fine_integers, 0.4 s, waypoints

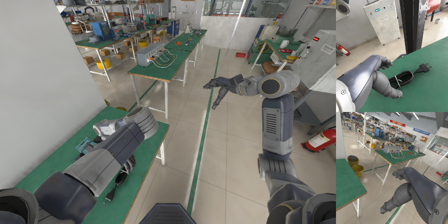R 536 -188 398, 20 38 -91, 95 15 27, 96, tips 15 -12 123, 21 106 124, 4 106 125, -13 107 122, -28 104 102. L 329 253 77, -33 11 -94, 38 92 -3, 85, tips 15 3 124, 21 -97 125, 4 -97 125, -12 -98 122, -28 -97 106. Base. Camera 116 0 714, 71 1 -71, 1 -100 0
53627,-18795,39828,-18861,-23110,-6498,9600,1494,-1202,12307,2112,10564,12424,394,10633,12533,-1255,10668,12163,-2815,10435,10223,32922,25258,7668,-5535,-27377,-616,8474,1517,312,12412,2089,-9661,12528,414,-9664,12509,-1235,-9753,12168,-2809,-9742,10593,0,0,0

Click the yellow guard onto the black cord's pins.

53621,-18805,39826,-18865,-23121,-6502,9600,1492,-1200,12307,2112,10562,12425,393,10631,12533,-1256,10666,12164,-2815,10434,10224,32231,25530,4366,-5536,-27376,-622,6993,1530,-592,12420,2085,-8891,12530,415,-8958,12508,-1231,-9040,12166,-2759,-9270,10830,-5,-10,1
